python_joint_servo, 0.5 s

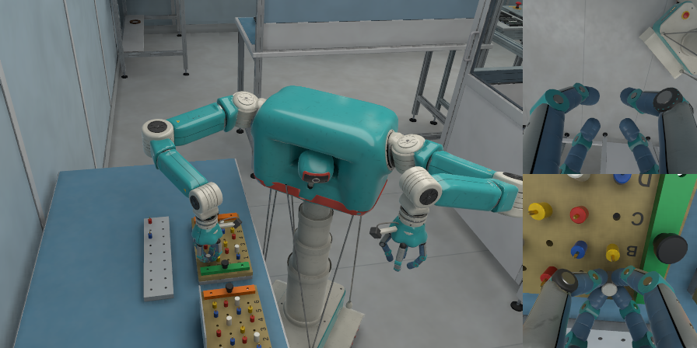R joints 81 47 -77 99 88 -83 69, 465 -161 54, -1 0 -100, 100 -2 -1, 10, tips 0 -12 123, 11 0 124, 0 11 123, -12 0 123. L joints 78 81 -50 108 -75 105 -42, 418 353 243, 1 0 -100, 0 -100 0, 32, tips 0 22 123, 22 0 123, 0 -23 124, -23 0 123. Torso joints 405. Base. Camera 1323 415 1045, -74 -36 -56, -46 89 4
right.servo_j([1.406, 0.819, -1.344, 1.724, 1.531, -1.445, 1.204])
right.gripper.move(0.010)
right.move_thumb(0.000, -0.012, 0.123)
right.move_index(0.011, 0.000, 0.124)
right.move_middle(0.000, 0.011, 0.123)
right.move_ring(-0.012, 0.000, 0.123)
left.servo_j([1.357, 1.407, -0.877, 1.884, -1.317, 1.830, -0.731])
left.gripper.move(0.032)
left.move_thumb(0.000, 0.022, 0.123)
left.move_index(0.022, 0.000, 0.123)
left.move_middle(0.000, -0.023, 0.124)
left.move_ring(-0.023, 0.000, 0.123)
torso.move(0.405)
base.move(0.000, 0.000, 0.000)

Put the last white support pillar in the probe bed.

right.servo_j([1.403, 0.818, -1.345, 1.720, 1.528, -1.442, 1.201])
right.gripper.move(0.000)
right.move_thumb(0.000, -0.009, 0.122)
right.move_index(0.005, -0.001, 0.121)
right.move_middle(0.000, 0.008, 0.122)
right.move_ring(-0.007, -0.001, 0.121)
left.move_thumb(0.000, 0.023, 0.123)
left.move_middle(0.000, -0.023, 0.123)
